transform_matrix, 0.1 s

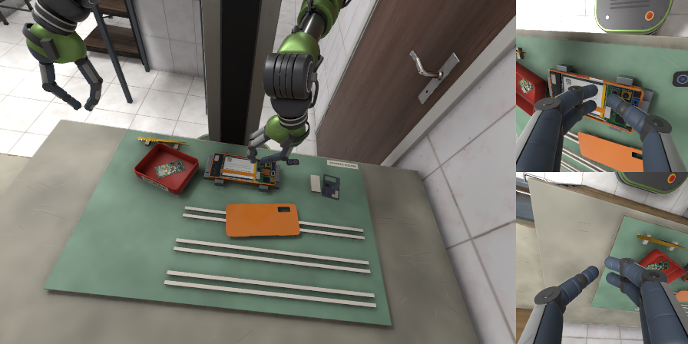R 383 -301 980, 24 8 -97, -32 95 0, 8, tips 0 -13 145, 12 12 147, -12 12 147. L 413 104 901, -1 -37 -93, 2 93 -37, 12, tips 0 15 145, 12 -14 147, -12 -14 147. Base. Camera 797 59 1388, -57 7 -82, -6 99 13
right matrix: -0.916 -0.316 0.245 0.383 -0.305 0.949 0.083 -0.301 -0.259 0.002 -0.966 0.980; gripper: 0.008; thumb: 0.000 -0.013 0.145; index: 0.012 0.012 0.147; middle: -0.012 0.012 0.147
left matrix: -1.000 0.024 -0.010 0.413 0.026 0.927 -0.375 0.104 0.000 -0.375 -0.927 0.901; gripper: 0.012; thumb: 0.000 0.015 0.145; index: 0.012 -0.014 0.147; middle: -0.012 -0.014 0.147
base: 0.000 0.000 0.000

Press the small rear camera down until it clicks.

right matrix: -0.916 -0.316 0.245 0.383 -0.305 0.949 0.084 -0.301 -0.259 0.002 -0.966 0.980; middle: -0.012 0.012 0.146
left matrix: -1.000 0.024 -0.009 0.410 0.025 0.927 -0.375 0.108 0.000 -0.375 -0.927 0.890
